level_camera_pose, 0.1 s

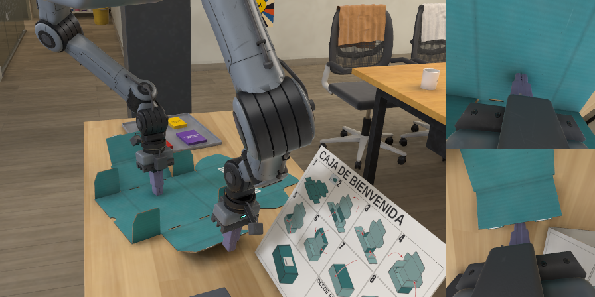R 26 662 918, -12 98 18, 83 0 56, 0. L -177 690 1213, 5 100 -7, -83 0 -56, 0. Base. Camera 706, 1 42 91, 100 -2 0
R506665479488598518583500556000 L456673553505600493417500444000 B500500500

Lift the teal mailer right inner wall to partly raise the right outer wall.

R503661485481594528583500556000 L456675553505600493417500444005
